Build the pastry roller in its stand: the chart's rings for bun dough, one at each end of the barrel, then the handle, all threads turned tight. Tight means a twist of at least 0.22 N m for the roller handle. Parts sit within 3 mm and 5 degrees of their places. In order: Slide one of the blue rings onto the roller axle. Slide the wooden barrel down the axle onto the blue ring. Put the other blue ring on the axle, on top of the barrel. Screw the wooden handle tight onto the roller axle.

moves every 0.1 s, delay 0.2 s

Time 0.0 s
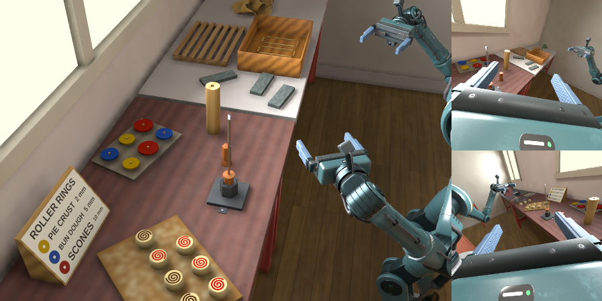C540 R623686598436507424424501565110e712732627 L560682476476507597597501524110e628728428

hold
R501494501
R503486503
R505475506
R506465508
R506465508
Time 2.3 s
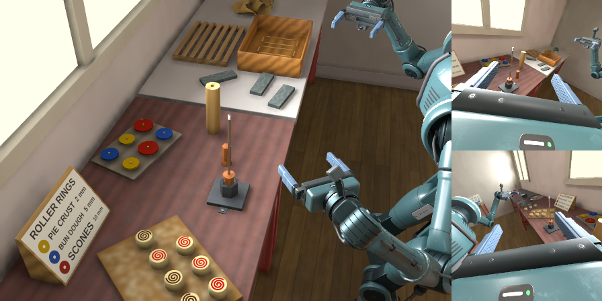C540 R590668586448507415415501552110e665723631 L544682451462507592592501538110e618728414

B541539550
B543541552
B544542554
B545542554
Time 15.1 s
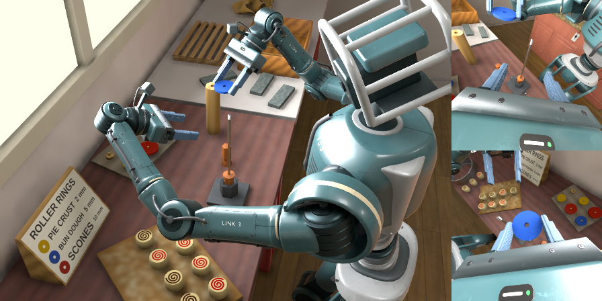C540 R502685532446570453434499575057e576705574 L481694505582542539544500410075e479695427

R506509465500491500500
R504510480500495500500
R502507492
R501503498500499500500
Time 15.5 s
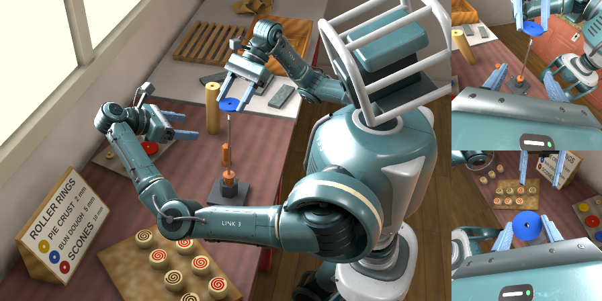C540 R505688516453570446424499565057e571708571 L481694505582542540544500410075e479695427

hold
hold
R497502501
R496505501
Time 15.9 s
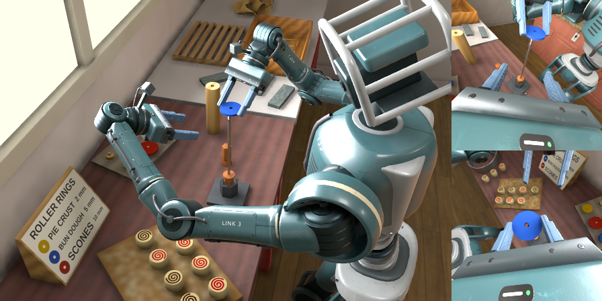C540 R505689516454570445423500564057e572708571 L481694505582542540544500410075e479695427

R497506501
R499506500
R500506500
R500506500
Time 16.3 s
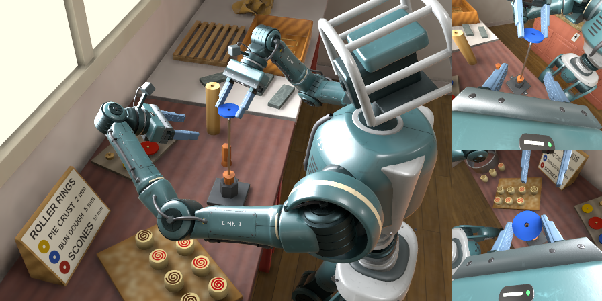C540 R504691516454570445423499564057e572709570 L481694505582542540544500410075e479695427

R500506500
R500506500
hold
hold
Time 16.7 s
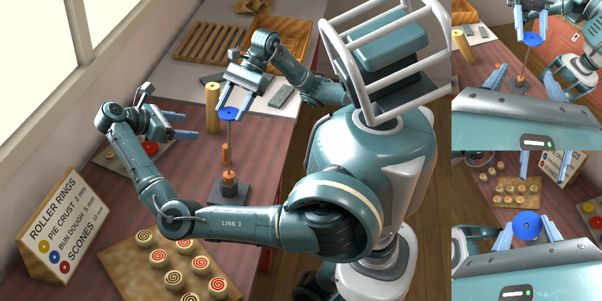C540 R504694516454570445423499564057e574711570 L481694505582542540544500410075e479695427

hold
R500501500502500498500
R499503500504500495500
R498504499506500494500
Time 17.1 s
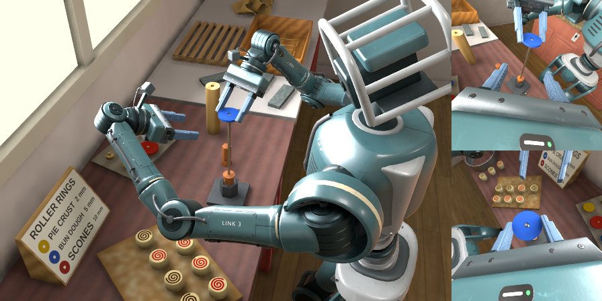C540 R504694516455571446423500564057e573710570 L481694505582542540544500410075e479695427

R499504499507500494500e490486503
R500505499505500495500e496487505
R500506500e503492505
R500508500499500501500e509502503
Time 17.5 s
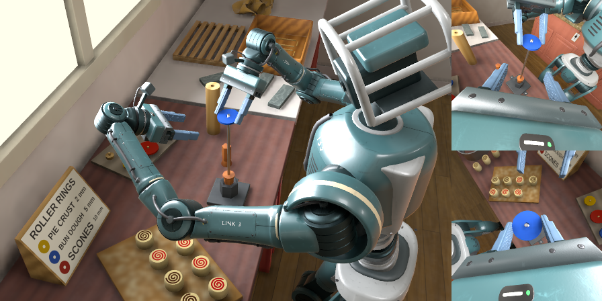C540 R504696516461579452423501564057e570705571 L481694505582542540544500410075e479695427

R501510501497500504500
R501513501494500506500
R501517501492500507500
R501529501494500505500
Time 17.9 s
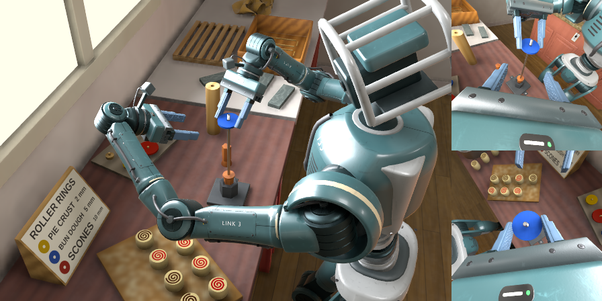C540 R504700516458575449423500564057e576709572 L481694505582542540544500410075e479695427

R501540501497500503500
R500547500
R500550500
R500550500
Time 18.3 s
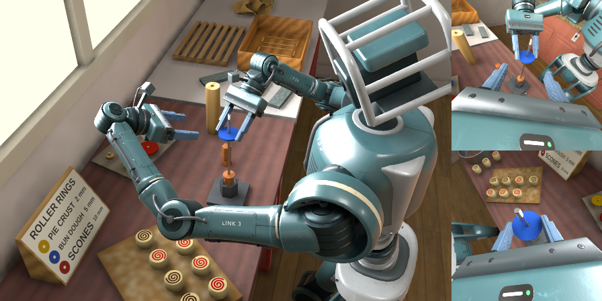C540 R504715516454570445423500564057e588718570 L481694505582542540544500410075e479695427

R500549500
R500546500
R501542500
R500531500
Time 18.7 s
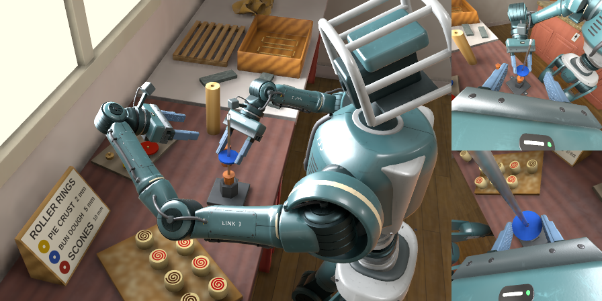C540 R504736516454570445423500564057e597724566 L481694505582542540544500410075e479695427

R500520500
R500512500
R500508500
R500504500
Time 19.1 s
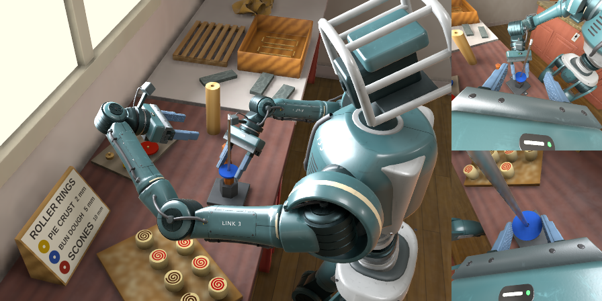C540 R504746516454570445423500564057e600726564 L481694505582542540544500410075e479695427

R500501500
R500500500
hold
R500500500500500500514
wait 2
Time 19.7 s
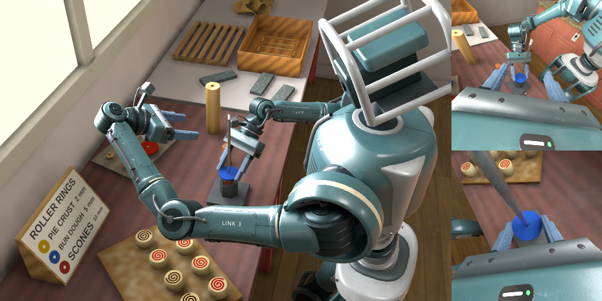C540 R504747516454570445423500564057e600727564 L481694505582542540544500410075e479695427

hold
R500499501
R503492504
R507483509e505494506
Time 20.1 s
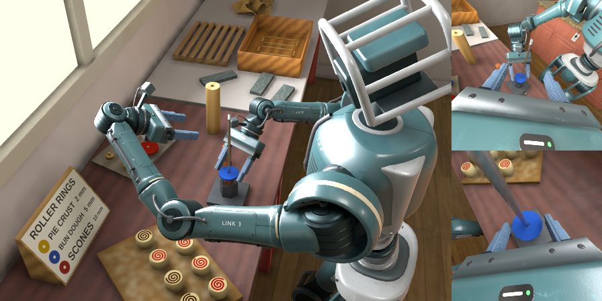C540 R504747516454570445423500564071e600727564 L481694505582542540544500410075e479695427

R512471517500501499500e508487511
R514464524501503499507
R508464535502508498500
R500470543503513497500
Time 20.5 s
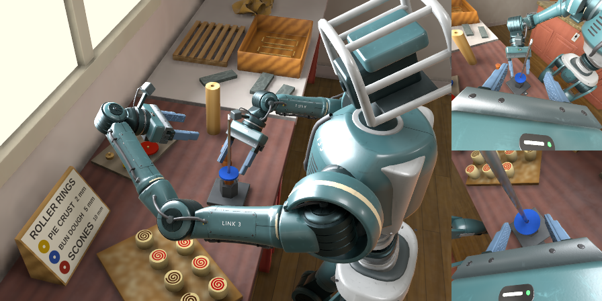C540 R508738521454570446424500565072e603721569 L481694505582542540544500410075e479695427

R493477548504517496500
R491481548504519495500
R490482548503519495500
R490482548503519495500
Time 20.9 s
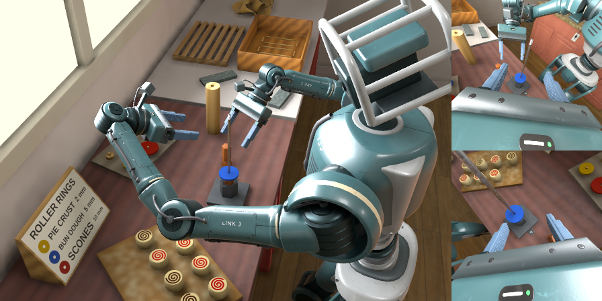C540 R507726539447575459438500579078e605713574 L481694505582542540544500410075e479695427

R491483548503519495500
R492483548503519494500
R492482548503519494500
R491482547502519494500
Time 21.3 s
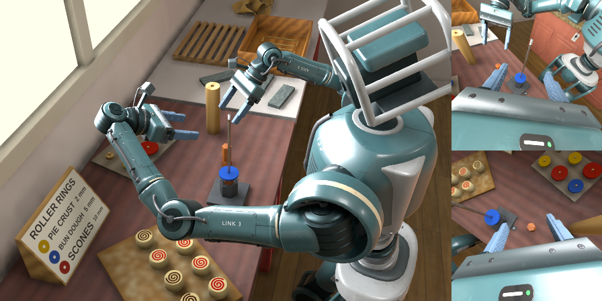C540 R504719559445580477462500593078e601707577 L481694505582542540544500410075e479695427

R492484547501519494500
R492487547501519494500
R493496545501519494500
R494506541501517495500
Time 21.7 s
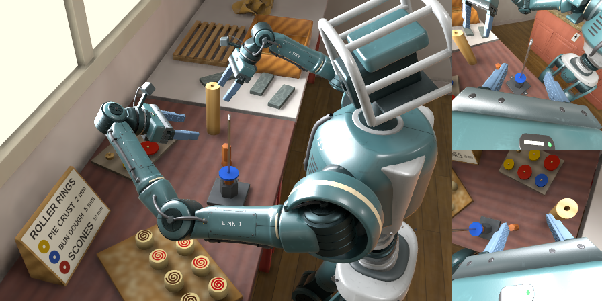C540 R500711580448585494489501599078e593701579 L481694505582542540544500410075e479695427

R496513531501513496500
R497513521501508497500
R498508511500504499500
hold
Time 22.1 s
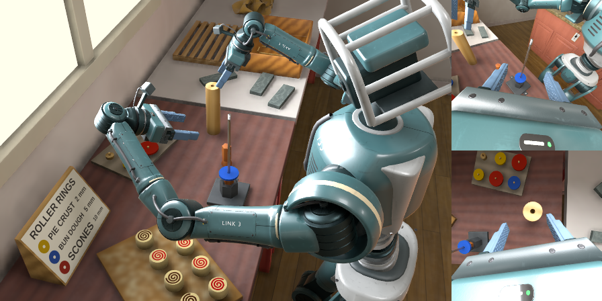C540 R498714595454589505511500599078e589700579 L481694505582542540544500410075e479695427

hold
hold
hold
R496505499
R492512499500500500488
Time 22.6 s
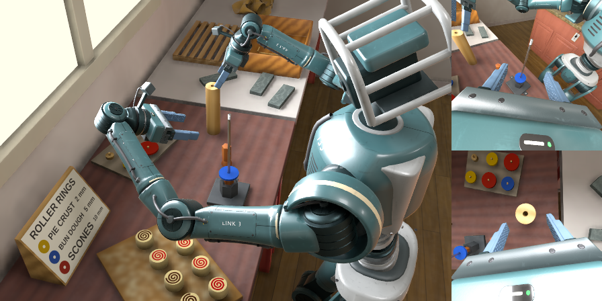C540 R498715597455589506513500599078e588700579 L481694505582542540544500410075e479695427

R488520500
R488524501e492512494
R490525500
R492524500
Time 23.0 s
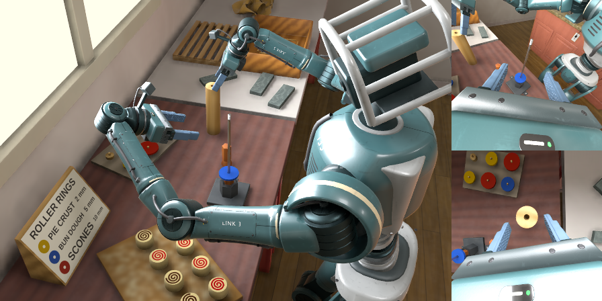C540 R494721597455589506513500599066e586703578 L481694505582542540544500410075e479695427

R494519501
R496515501
R498508500
hold
